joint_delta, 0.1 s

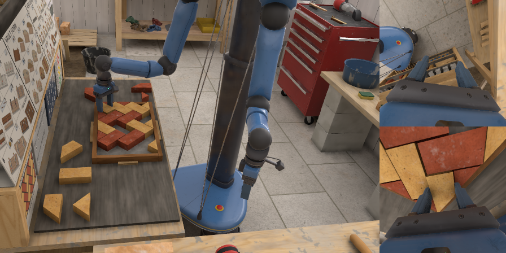R joints 22 9 97 0 -106 62, 456 -370 72, 0 0 -100, 100 9 0, 56. L joints 30 16 89 0 -106 -102, 473 442 91, 0 0 -100, 95 30 0, 66. Torso joints 716. Base. Camera 1415 831 971, -68 -49 -54, -63 77 10

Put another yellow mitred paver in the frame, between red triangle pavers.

R502496505502504499515 B500500500
